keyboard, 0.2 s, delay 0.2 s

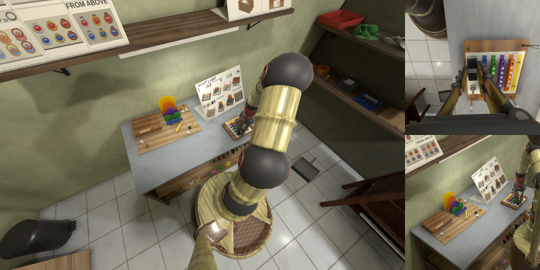R 283 815 546, 0 100 0, -51 0 86, 23. Base. Camera 869, 0 85 53, 100 0 0

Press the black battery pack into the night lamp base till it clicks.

> x23
